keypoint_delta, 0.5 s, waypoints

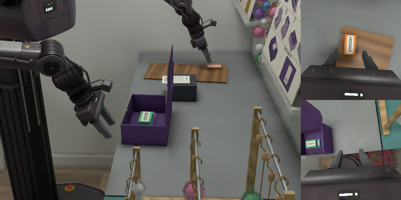R -134 606 1047, 45 87 18, -11 26 -96, 45. L 262 702 1865, 42 91 -1, -3 0 -100, 64. Base. Camera 767, -1 44 90, 100 2 0

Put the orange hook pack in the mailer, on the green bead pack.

R501500500500501499500501500 L526540500502499502499500502 B500500500
